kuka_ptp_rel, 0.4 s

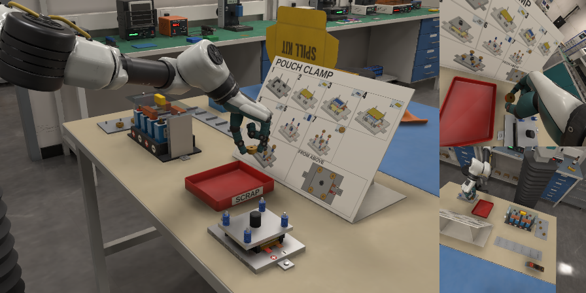R joints -16 74 86 41 -50 60, 387 -672 132, -1 -1 -100, 67 -74 0, 10, tips 16 31 124, 15 68 125, 6 44 67, -10 42 60, -21 41 54. Torso joints 416. Base. Camera -400 -1070 514, 79 47 -40, 51 -86 -1

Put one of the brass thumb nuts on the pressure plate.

PTP_REL {A1 -1.71, A2 0.81, A3 -12.33, A4 1.16, A5 -1.04, A6 11.54}
GRIP(0.0)
SET_index({index_x -0.1, index_y -0.9, index_z 0.1})
